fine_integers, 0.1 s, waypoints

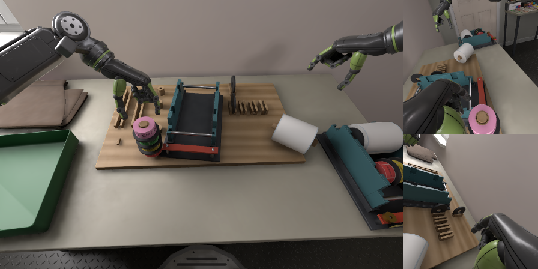R 568 -355 220, 6 18 -98, 71 69 17, 56, tips 15 -2 124, 15 95 125, 6 44 74, -10 40 66, -22 39 60. L 459 159 183, -42 -9 -91, -21 98 0, 46, tips 15 -5 124, 15 -89 125, 6 -44 74, -10 -40 66, -22 -39 59. Base. Head 0 52. Camera 98 -1 546, 62 0 -79, 0 -100 0
56769,-35483,22005,-12014,-28672,-3017,5630,1487,-188,12432,1498,9518,12537,620,4366,7438,-988,4001,6599,-2159,3902,5953,45858,15891,18348,2793,-26896,634,4630,1513,-493,12417,1460,-8862,12549,621,-4384,7426,-991,-4032,6583,-2166,-3928,5917,0,0,0,-11,9005

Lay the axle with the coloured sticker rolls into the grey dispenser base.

56752,-35437,22044,-12050,-28756,-3047,5612,1489,-243,12424,1493,9487,12536,622,4306,7306,-991,4005,6550,-2141,3904,5889,46058,15891,18948,2838,-26765,650,4658,1509,-505,12419,1463,-8921,12544,622,-4386,7438,-994,-4039,6602,-2104,-3916,5829,-3,29,3,-14,9005
